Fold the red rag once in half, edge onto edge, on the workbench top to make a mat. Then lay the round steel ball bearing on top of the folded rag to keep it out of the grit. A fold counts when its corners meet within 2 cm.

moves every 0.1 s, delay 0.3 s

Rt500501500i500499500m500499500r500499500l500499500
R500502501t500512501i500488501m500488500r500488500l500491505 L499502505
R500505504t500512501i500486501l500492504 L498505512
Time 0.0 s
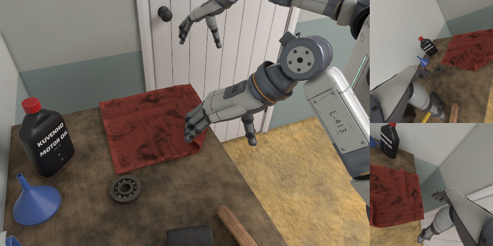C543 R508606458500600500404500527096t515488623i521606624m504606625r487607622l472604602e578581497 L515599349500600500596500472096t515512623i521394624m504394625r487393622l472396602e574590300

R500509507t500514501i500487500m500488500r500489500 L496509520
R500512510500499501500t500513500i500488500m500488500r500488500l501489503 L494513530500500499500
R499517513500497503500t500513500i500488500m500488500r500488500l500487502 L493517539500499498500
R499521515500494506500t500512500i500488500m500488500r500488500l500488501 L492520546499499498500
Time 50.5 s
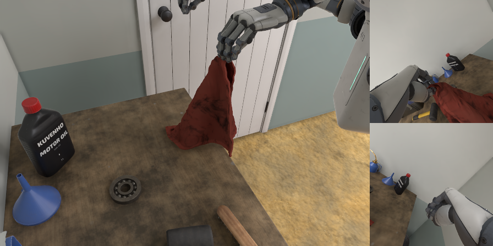C543 R497581460456589487415454476000t514543623i522551625m504550625r487551622l472553609e590578507 L522583397459589479585546527003t515453622i521435625m504435624r487437621l472436609e562526350

R515518504493502497500t500475502i500524502m499524501r500520501l499522501
R519522504491502495500t500472501i500526500m500527501r500523500l501524500
R522525502488502494500i499516499m501519500r501515499
R523526500486503493500i499508498m501509499r500509499l502509498
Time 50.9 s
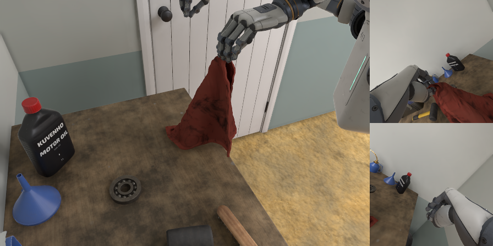C543 R500584461458589484413456479005t514536624i523558627m504555625r487557622l470560611e592580508 L522583397459589479585546527003t515453622i521435625m504435624r487437621l472436609e562526350

R523525499485503492500t501497500r500506500l501504499
R522525498485503492500
R521524497485503492500
R521524495485503492500t501501500i499499500
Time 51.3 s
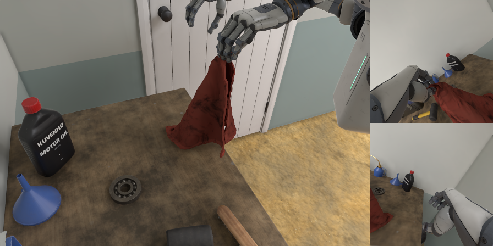C543 R509594461464589471409460488051t514513624i522579626m504579626r488576622l472581610e602585512 L522583397459589479585546527003t515453622i521435625m504435624r487437621l472436609e562526350

R521523494486503492500
R521523494486503492500t500501500
R521524493485504492500
R521525492485504492500
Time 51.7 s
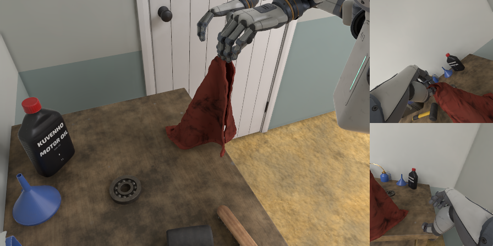C543 R519604459473584453405470501053t515512624i522581626m504580625r488580622l473583609e612589515 L522583397459589479585546527003t515453622i521435625m504435624r487437621l472436609e562526350

R521525490485503492500
R522526488485503492500
R521526487487503493500
R518524486489502494500
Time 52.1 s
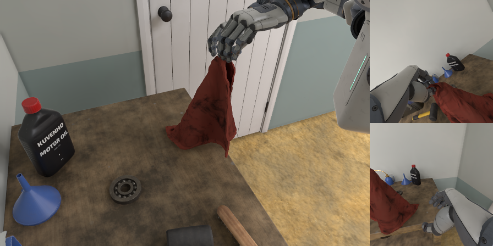C543 R529616454479573434402484513052t515513624i521580626m504580625r488580622l473583609e621590516 L522583397459589479585546527003t515453622i521435625m504435624r487437621l472436609e562526350

R512520486491501495500
R507516488494501496500
R503509492
R501503497499500500500
